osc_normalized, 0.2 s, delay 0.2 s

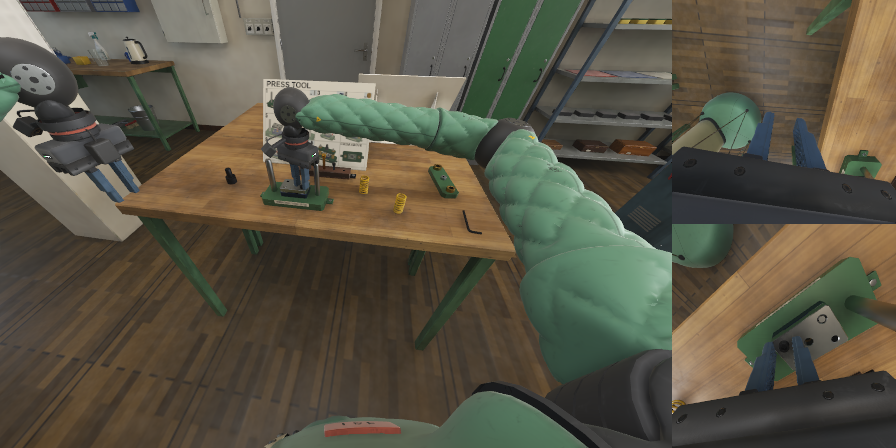R 727 -38 933, 0 0 -100, 71 71 0, 22. L 623 340 1030, 0 0 -100, 86 -50 0, 26. Camera 143 -15 1309, 71 -16 -69, -21 -98 0

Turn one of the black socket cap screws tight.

[0.004, -0.003, -0.002, 0.000, 0.000, 0.639, 0.60, 0.000, 0.000, 0.000, 0.000, 0.000, 0.000, 0.53]
